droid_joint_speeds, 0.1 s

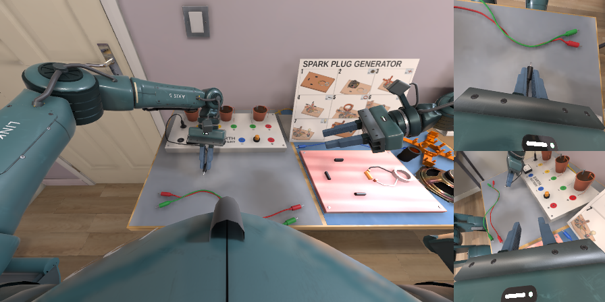R joints 53 89 -56 111 -41 58 -70, 405 -277 157, 22 80 -56, 97 -26 1, 36. L joints 94 12 -115 73 -52 95 -137, 402 71 37, -59 10 -80, 17 98 -1, 11. Torso joints 317. Base. Head 0 49. Camera 108 0 442, 66 0 -75, 0 -100 0

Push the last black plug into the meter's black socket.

[0.00, 0.00, 0.00, -0.01, 0.01, 0.00, -0.01, 0.67, 0.51, 0.46, 0.08, 0.78, -0.48, -0.50, 0.23, 1.00, 0.000, 0.000, 0.000, 0.00, 0.00, 0.00]
